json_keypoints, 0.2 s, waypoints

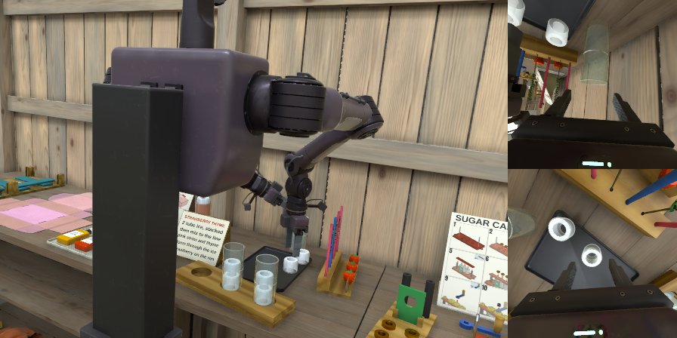R 509 -76 83, 0 1 -100, -71 -70 -1, 62. L 661 -7 169, 47 -73 -50, 84 55 -1, 78. Base. Camera -614 -506 570, 87 46 -19, 48 -88 7
{"right": {"points": [509.0, -77.3, 202.8, 538.3, -47.7, 83.1, 480.4, -105.1, 82.5]}, "left": {"points": [604.8, 80.6, 229.0, 702.5, 20.2, 168.8, 620.2, -33.7, 169.6]}, "base": [0.0, 0.0, 0.000]}

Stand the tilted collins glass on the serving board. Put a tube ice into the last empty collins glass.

{"right": {"points": [510.2, -76.6, 193.1, 539.4, -48.1, 73.1, 481.5, -105.5, 73.1]}, "left": {"points": [607.1, 76.9, 219.1, 704.8, 16.5, 158.9, 622.4, -37.3, 159.7]}}
